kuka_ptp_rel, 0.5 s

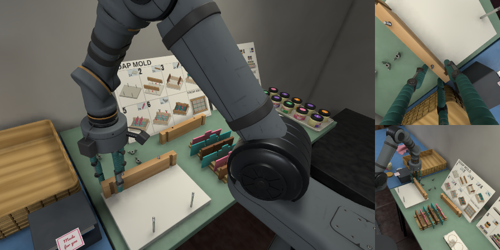R joints 5 -19 37 111 -10 38 -77, 557 71 60, -1 0 -100, -99 16 1, 52. Torso joints 728. Base. Camera 163 255 539, 52 -64 -57, -74 -67 8

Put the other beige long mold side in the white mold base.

PTP_REL {A1 0.31, A2 1.51, A3 -6.91, A4 -2.24, A5 -2.92, A6 10.61, A7 0.65}
GRIP(60.2)
